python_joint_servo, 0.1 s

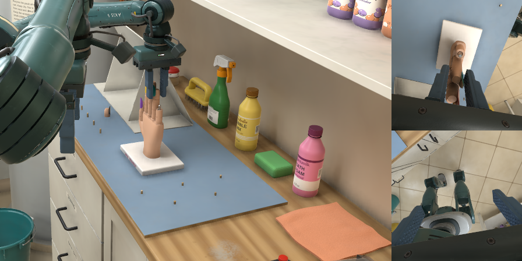R joints 133 45 -86 127 -45 97 -94, 252 -139 349, 0 0 -100, 0 -100 0, 110. L joints 90 72 -77 105 -88 101 143, 426 376 208, 3 0 -100, -94 -34 -2, 25. Torso joints 450. Base. Camera 318 -960 735, 14 89 -42, 99 -12 7
right.servo_j([2.322, 0.785, -1.510, 2.224, -0.783, 1.695, -1.633])
right.gripper.move(0.110)
left.servo_j([1.573, 1.259, -1.346, 1.826, -1.527, 1.768, 2.487])
left.gripper.move(0.025)
torso.move(0.450)
base.move(0.000, 0.000, 0.000)

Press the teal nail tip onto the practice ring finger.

left.gripper.move(0.029)
